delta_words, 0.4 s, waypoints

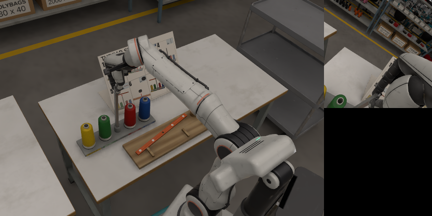R -114 839 854, -3 100 -2, -54 1 84, 0, tips 21 49 176, 23 76 178, 9 64 89, -14 61 79, -31 60 72. Base. Camera 1890, 6 74 67, 100 -8 0

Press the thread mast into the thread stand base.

R up 4 tipaway 0t506528490i506472487m500500500r500500499l501500500 B500500500
